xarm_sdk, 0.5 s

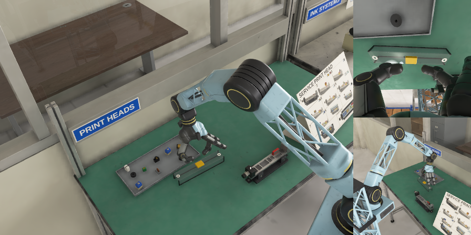R 704 -49 76, -27 10 -96, -41 -91 2, 43, tips 0 -34 158, 30 125 157, 0 32 160, -30 119 162. Base. Camera 107 789 1279, 47 -56 -68, -81 -57 -8
arm.set_servo_cartesian([704.2, -49.1, 76.4, 179.0, 16.8, -24.7])
arm.set_gripper_position(238)
arm.move_thumb(0.0, -33.8, 157.5)
arm.move_index(30.3, 124.7, 156.8)
arm.move_middle(0.0, 32.2, 160.3)
arm.move_ring(-30.3, 118.8, 162.1)
base.move(0.0, 0.0, 0.0)

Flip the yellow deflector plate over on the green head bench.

arm.set_servo_cartesian([707.3, -48.7, 60.9, 177.1, 35.3, -26.1])
arm.set_gripper_position(240)
arm.move_thumb(0.0, -34.1, 157.6)
arm.move_index(30.3, 124.8, 156.7)
arm.move_middle(0.0, 32.3, 160.2)
arm.move_ring(-30.3, 124.3, 156.6)
base.move(0.1, 0.0, 0.0)
